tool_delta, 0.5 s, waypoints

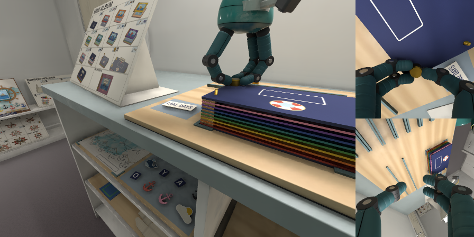R 449 -119 240, -59 80 8, -68 -44 -59, 27, tips 0 -23 145, 12 22 146, -12 21 146. L 108 60 281, 1 100 1, -95 1 -30, 10, tips 0 18 130, 12 -11 131, -12 -8 131. Base. Head 13 25. Camera 897, 0 42 91, 100 0 0

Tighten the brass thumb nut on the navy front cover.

R500500500500500500499t500500500i500500500m500500500 L501502501499500506505t500503500i500498500m500498500 B500500499 E501499
